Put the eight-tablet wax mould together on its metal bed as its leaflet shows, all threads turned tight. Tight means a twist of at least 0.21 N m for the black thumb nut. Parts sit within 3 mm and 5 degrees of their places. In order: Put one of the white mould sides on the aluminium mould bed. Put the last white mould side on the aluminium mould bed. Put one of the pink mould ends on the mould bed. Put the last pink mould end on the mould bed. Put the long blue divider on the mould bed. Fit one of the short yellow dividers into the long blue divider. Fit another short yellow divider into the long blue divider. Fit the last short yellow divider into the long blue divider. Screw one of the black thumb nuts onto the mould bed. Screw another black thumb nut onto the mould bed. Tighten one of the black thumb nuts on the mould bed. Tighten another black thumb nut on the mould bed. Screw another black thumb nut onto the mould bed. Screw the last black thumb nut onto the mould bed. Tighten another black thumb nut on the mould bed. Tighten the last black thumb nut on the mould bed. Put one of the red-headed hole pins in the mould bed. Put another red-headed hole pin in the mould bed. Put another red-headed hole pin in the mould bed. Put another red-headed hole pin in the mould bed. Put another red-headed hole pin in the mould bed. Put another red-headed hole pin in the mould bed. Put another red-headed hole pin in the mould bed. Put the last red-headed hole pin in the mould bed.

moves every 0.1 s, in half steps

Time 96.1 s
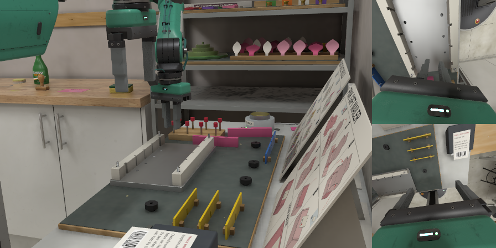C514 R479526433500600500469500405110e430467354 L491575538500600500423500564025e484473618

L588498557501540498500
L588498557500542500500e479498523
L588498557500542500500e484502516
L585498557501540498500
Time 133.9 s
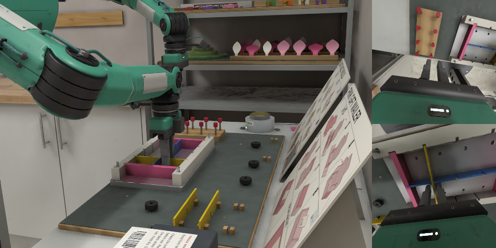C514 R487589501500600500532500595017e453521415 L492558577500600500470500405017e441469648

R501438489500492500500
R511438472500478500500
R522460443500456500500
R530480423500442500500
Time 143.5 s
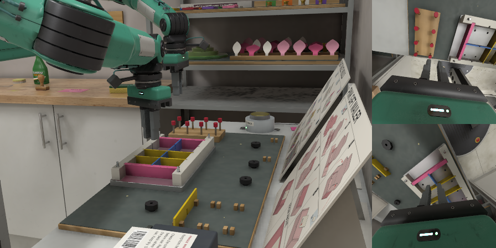C514 R477570494500600500422500563017e459501404 L492558576500600500467500406017e443470647

R471484461500434500500 L502510426500524500500
R472486460500436500500 L504512404500532500500e603502449
R472486460500436500500 L503514393500536500500e613502434
R473484462500434500500 L504514388500538500500
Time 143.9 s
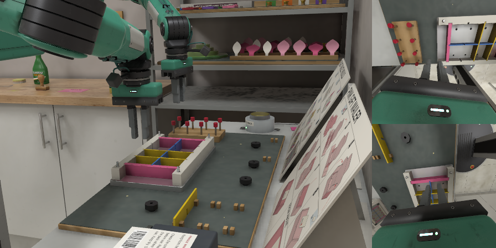C514 R472567486500600500402500519017e458494395 L494561556500600500447500415017e463470637

R471484461499434502500 L502516387500540500500
R471484461499434502500 L504514388500540500500
R471484461500434500500 L504514388500538500500e594510398
R471484461500434500500 L504514388498538499500
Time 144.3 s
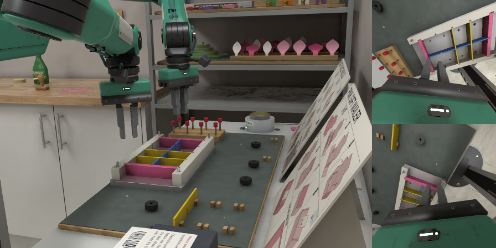C514 R466563478500600500405500469017e456488388 L495565532500600501424500435017e485473616

R471484461500434500500 L505514386498538499500
R471486461499436502500 L504516388500538500500
R473484462499434502500 L504516388500540500500e557512383
R473486462500436500500 L503516390498538499500
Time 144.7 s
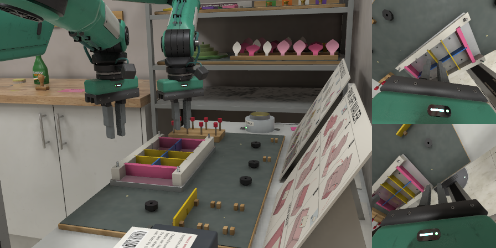C514 R460560470500600500432499427017e454481381 L496569507499600501408500460017e500477592

R473486462502438501500 L504514388498538499500
R476488469500446500500 L504514388500538500500
R482490479500462500500 L504514388501538498500
R490494490500480500500 L503516390499538497500e514514387
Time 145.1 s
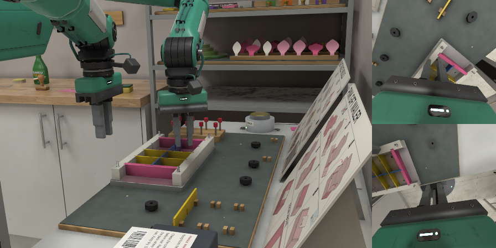C514 R456558463500600500465500406017e450476375 L498573483500600501401500488017e506481567

R495496497499492502500e501490498 L503516390498538499500e505514389
Re502492501 L504514391498538499500e498516390
L504516391498538499500
L504526404498534499500
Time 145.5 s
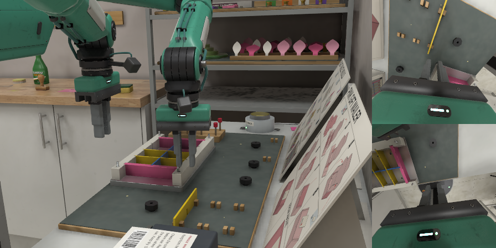C514 R455558462499600500469500405017e450474375 L499577458500600500402500517017e506484543

L502538428500526500500
L503540456500516500500
L501532482498506499500
L499520497
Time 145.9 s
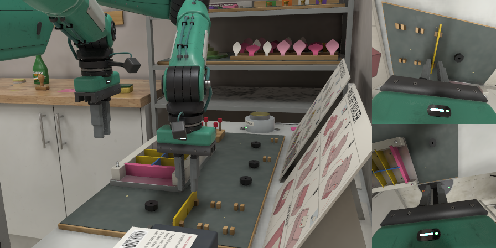C514 R455558462499600500469500405017e450474375 L500585447500600501405499530017e503491531

L498508504498500499500
hold
hold
hold
hold
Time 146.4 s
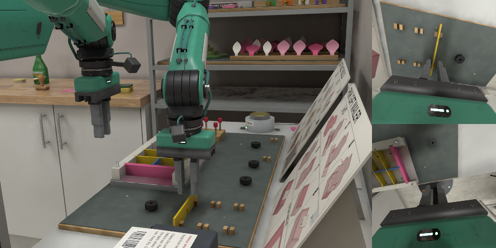C514 R455558462499600500469500405017e450474375 L500586447500600500405500531017e502492532

hold
R498500504 L500498504
hold
L498498504
hold
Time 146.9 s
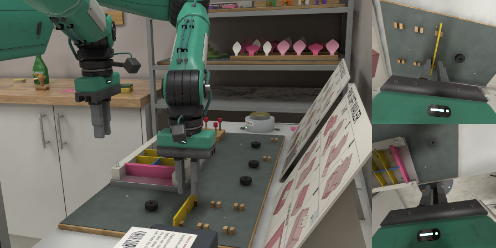C514 R455558463499600500469500405017e450474375 L500586448500600500405500530017e503492532

hold
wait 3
L497506501
L500516500
L500526500
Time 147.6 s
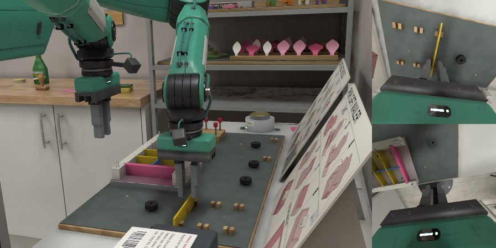C514 R455558463499600500469500405017e450474375 L500588448500600500405500530017e502493532

L499530502e493516487
L496524503
L499514502500500500483
L499506502
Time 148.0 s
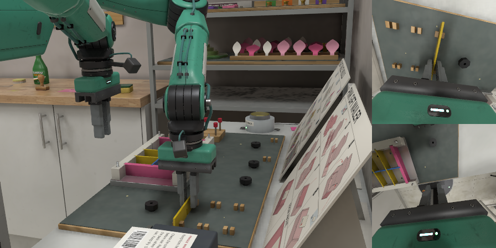C514 R455558463499600500469500405017e450474375 L500593448500600500405500531003e501495530

hold
hold
L497496501
L497486501
L499470502
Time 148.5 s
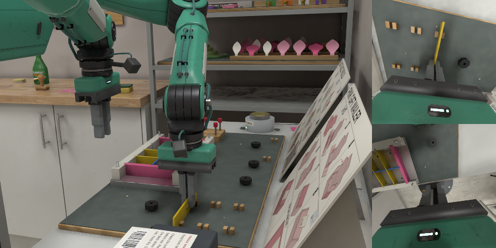C514 R455558463499600500469500405017e450474375 L500593448500600500405500531003e501495530

L500446504500502500500
L498426512500506500500
L494428540500522500500e520450543
L493446571500538500500e520452563
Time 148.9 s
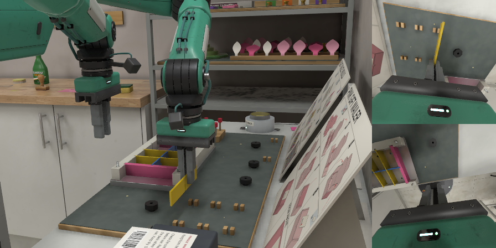C514 R455558462499600500469500405017e450474375 L500579451500600500407500538003e505486536

L493470589500548500500e515466577
L493490596500554500500e510478583
L494498599502554501500e505480583
L492500598502554501500e501480582
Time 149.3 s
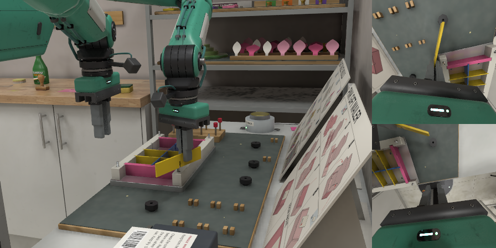C514 R455558463499600500469500405017e450474375 L498575472500600500429500570003e507479555

L492498595500554500500e496482582
L492498598500554500500e493480585
L492500598500554500500e489476578
L493498596503554499500e486478577
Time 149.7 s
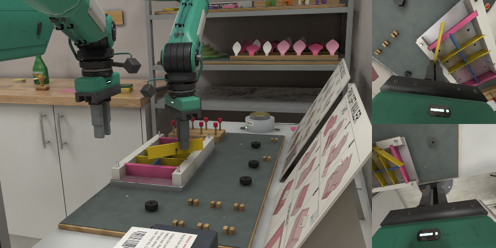C514 R455558463499600500469500405017e450474375 L497576493500600500463500593003e506474573

L492498595503554499500e481478581
L493498596500554500500e475480584
L493498596500554500500e466496593
L491502593502552501500e460506594
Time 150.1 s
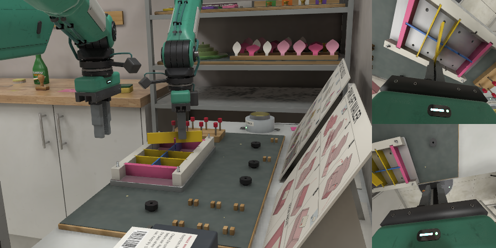C514 R455558463499600500469500405017e450474375 L496575514500600500503500600003e500471593

L492510582500546500500e461510577
L495516563500536500500e465518561
R498500499 L496520537503522499500e480522532
L497518514
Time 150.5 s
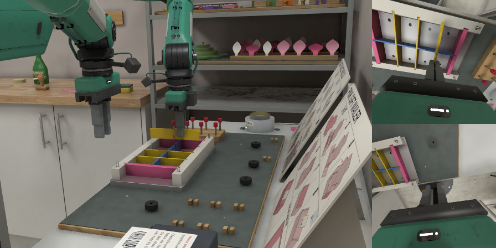C514 R455558463499600500469500405017e450474375 L495579528500600500530500595003e492474607

L499510502500502500500
L498502499
hold
hold
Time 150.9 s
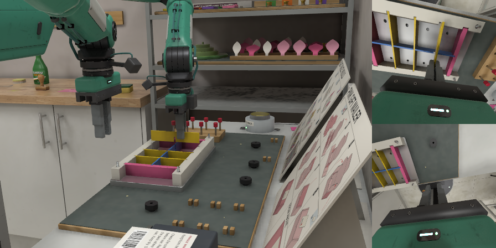C514 R455558463499600500469500405017e450474375 L495580529500600500531500595003e492475607

hold
hold
L497498496
L497498494
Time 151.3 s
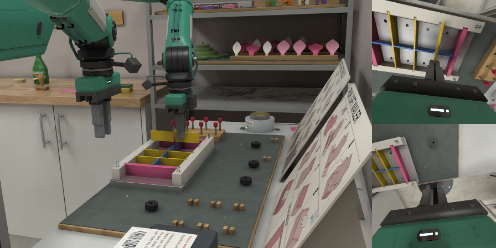C514 R455558463499600500469500405017e450474375 L495580529500600500531500595003e492475607

L497498496
hold
hold
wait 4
L496504498
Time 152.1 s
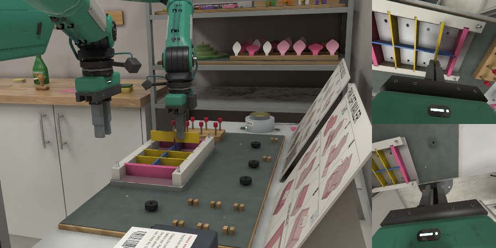C514 R455558463499600500469500405017e450474375 L495580528500600500531500595003e492475606

L495508497
L496512498
L498512499
L498512499
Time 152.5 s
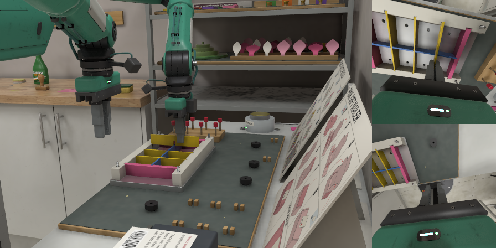C514 R455558463499600500469500405017e450474375 L495583528500600500531500595003e493477606

L496512498
L496520500
L496528498
L498526499
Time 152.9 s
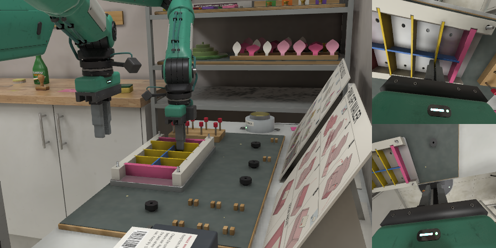C514 R455558463499600500469500405017e450474375 L495589528500600500531500595003e493480604

L498518499
hold
hold
L498502499500500500514
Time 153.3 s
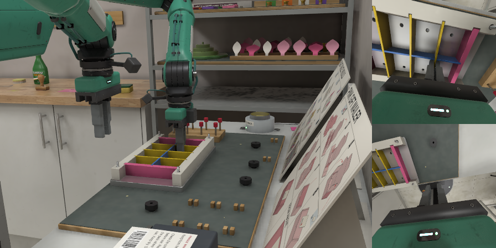C514 R455558463499600500469500405017e450474375 L495590528500600500531500595003e494481603

hold
hold
hold
R498500499501498498523 L498494499
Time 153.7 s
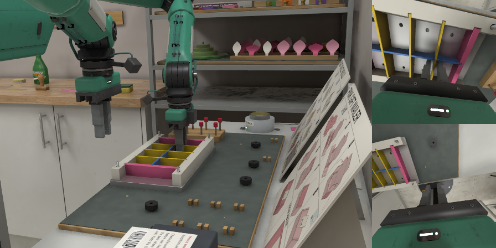C514 R455558463499600500469500405017e450474375 L495591528500600500531500595017e494481603

R506506494501490498500 L498486499
R515514490500478500500 L500474500501498498500
R527524483500462500500 L509452505501492498500
R539532478500448500500 L524440511500484500500
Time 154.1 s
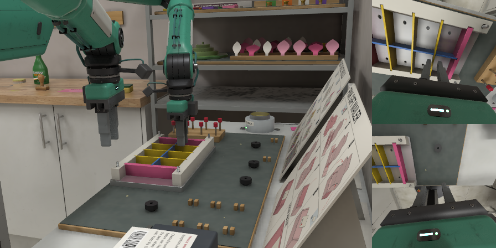C514 R460562460499600500490500400040e450474374 L497583529500600500527499596017e493478605

R544538474500440500500 L553452520500466500500
R547540473500438500500 L578472528500450500523e490480518
R547540473500438500500 L590488535500442500500
R547542473501438498500 L595494535500440500500
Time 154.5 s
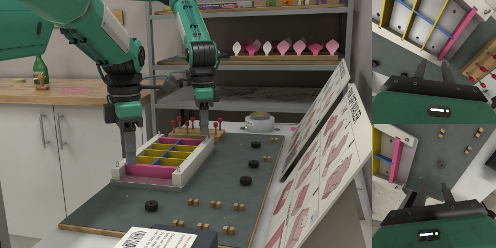C514 R471571454499600500536500407040e450475374 L514578535500600500489500599040e490474610

R544552474501438498500 L593498534500440500500
R540560476500444500500 L593498534501440498500
R527560483500460500500 L592498536501440498500e510500485
R515556490500478500500 L592498536501442498500
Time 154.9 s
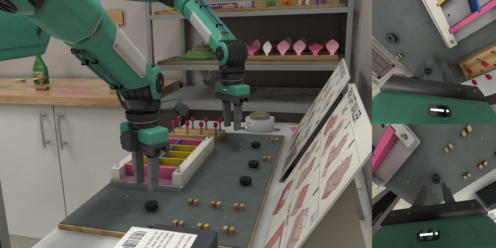C514 R479584450499600500566501425040e451479376 L535578544500600501446499584040e490474610

R505542496501490498500 L589506532501444498500
R499524497 L580518529498448499500
R498510499 L554536522498464499500
R497502501 L528546511501480498500
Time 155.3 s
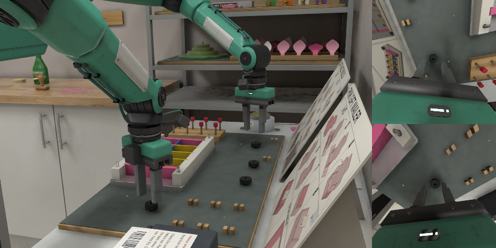C514 R480589450500600500568500427040e451483377 L550584549499600500422500562040e493478605

L510540503
L499524497
L496508498
L496500500
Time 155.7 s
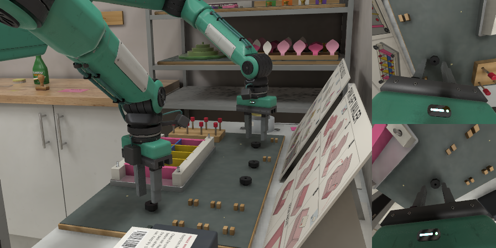C514 R479590450500600500568500427040e451483377 L551589550500600500421500561040e494482603

hold
hold
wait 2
R497498496
hold
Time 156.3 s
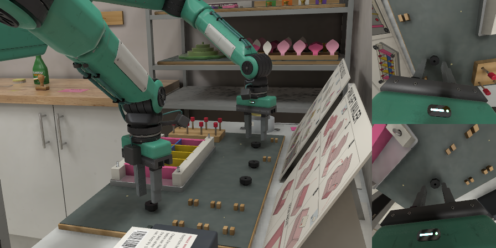C514 R480589450500600500568500427040e451483377 L551589550500600500421500561040e494482603

hold
hold
L498498499
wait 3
R501510498 L497510501500498500500
R505522498500502500500 L496524503
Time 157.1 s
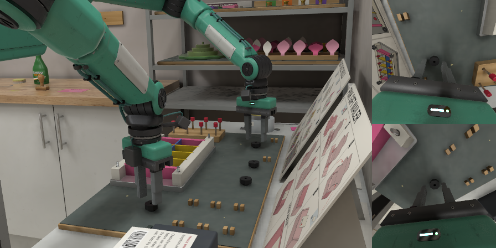C514 R480591450500600500568500427040e451484377 L551591550500600500420500560040e494483602

R503526499 L497526501e507514483
R498520499500500500460 L496520498500500500460e507510483
R496510498 L496510498
hold
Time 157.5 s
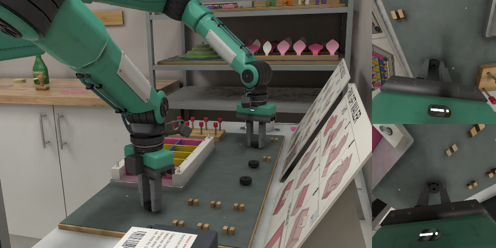C514 R480595450499600500568500426026e451486379 L551595550500600500420500560026e494485600

R498500499
R498498499 L498496499
R498488499 L498486499
R498472499 L498468499
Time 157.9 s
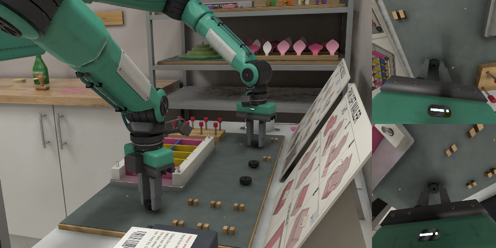C514 R481593450500600500568500426026e451486379 L551593550500600500420500560026e494484601

R499444502e502464492 L496442500500498500500
R501424507500498500500e506450497 L488426501500492500500
R514428533500492500500 L479430500500474500500
R530442562500486500500 L468448501500458500500
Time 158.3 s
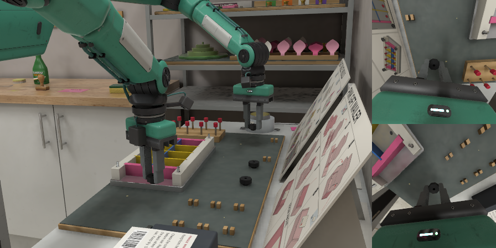C514 R483579455500600500571500429026e453477379 L548580550500600500413500549026e492477607

R540466581499482502500 L462468502500448500500e489480521
R544486587500480500500 L461482504500446500500
R538500577501482498500 L461492501500446500500
R528506561501486498500 L457496499500444500500
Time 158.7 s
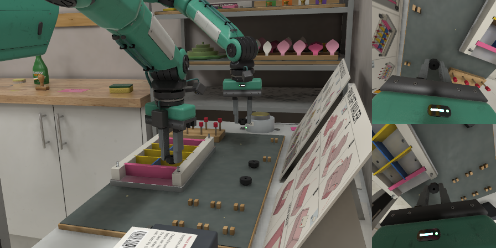C514 R492576473499600500580501440026e461477394 L540577551501600500401500510026e488474612

R515512535501492498500 L457496499500444500500
R505514516 L458496502499444502500e492496511
R501510503500498500500 L458496502499444502500
L459496500500444500500
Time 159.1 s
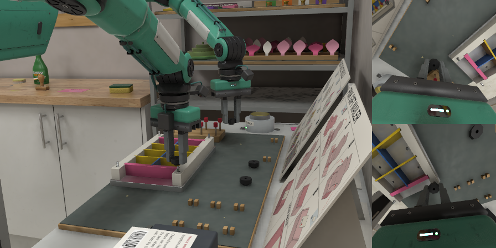C514 R494579476499600500582501442026e463480400 L531576551500600500405500468026e485473617

L458498502500446500500
L458496502500446500500
L460496503500444500500
L461498501500444500500
